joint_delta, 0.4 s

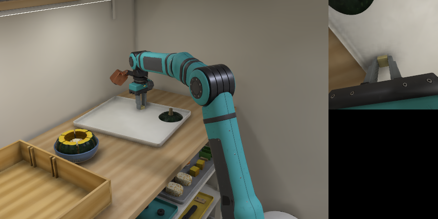R joints 18 23 78 0 79 -21, 841 -256 21, 0 0 -100, -5 100 0, 25. Base. Camera -240 724 668, 63 -66 -42, -72 -69 1

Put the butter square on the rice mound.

R500499495499504500499 B500500500
